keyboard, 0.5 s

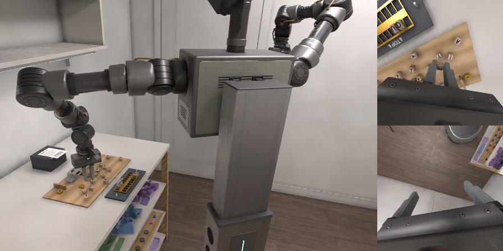R 483 251 1385, 0 100 0, -96 0 -29, 110. L -408 666 937, 0 100 0, -80 0 -60, 17. Base. Camera 742, 2 39 92, 100 -4 0

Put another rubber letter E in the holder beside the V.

L> d119 f1 w59 e36 x4
